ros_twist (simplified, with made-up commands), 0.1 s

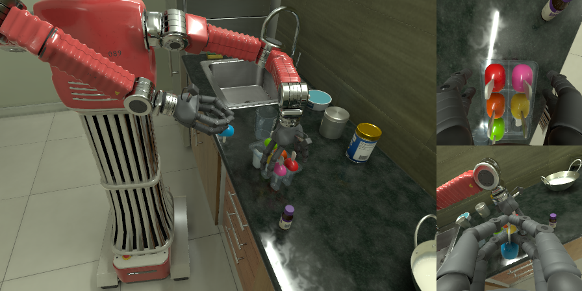R 337 374 1147, 2 94 -34, 95 -13 -29, 0, tips 18 -7 146, 18 6 146, -18 8 146, -18 -8 147. L 347 570 972, 13 5 -99, 34 -94 0, 123, tips 18 70 147, 18 -69 147, -18 -69 147, -18 70 147. Camera 957 257 1591, -75 12 -65, 13 99 3

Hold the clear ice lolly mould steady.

right_twist: {linear: {x: 0.000, y: 0.000, z: 0.000}, angular: {x: 0.00, y: 0.00, z: 0.00}}
right_gripper: {position: 0.000}
right_thumb: {thumb_x: 0.000, thumb_y: 0.000, thumb_z: 0.000}
right_index: {index_x: 0.000, index_y: 0.000, index_z: 0.000}
right_middle: {middle_x: 0.000, middle_y: 0.000, middle_z: 0.000}
right_ring: {ring_x: 0.000, ring_y: 0.000, ring_z: 0.000}
left_twist: {linear: {x: 0.007, y: 0.001, z: -0.028}, angular: {x: 0.00, y: 0.00, z: 0.00}}
left_gripper: {position: 0.115}
left_thumb: {thumb_x: 0.000, thumb_y: -0.030, thumb_z: 0.000}
left_index: {index_x: 0.000, index_y: 0.030, index_z: 0.000}
left_middle: {middle_x: 0.000, middle_y: 0.030, middle_z: 0.000}
left_ring: {ring_x: 0.000, ring_y: -0.040, ring_z: 0.000}
